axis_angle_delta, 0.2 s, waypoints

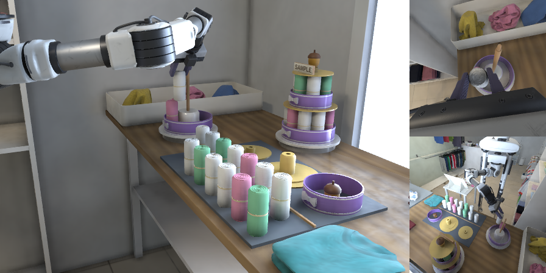R 837 109 242, 15 65 -74, 98 -22 0, 40. Base. Camera 33 -964 449, 62 72 -31, 76 -65 0

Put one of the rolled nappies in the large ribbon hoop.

position: 0.0 0.0 -0.7; rotation: -0.40 0.02 -0.92 0.1; gripper: 3.0
base: 0.0 0.0 0.0
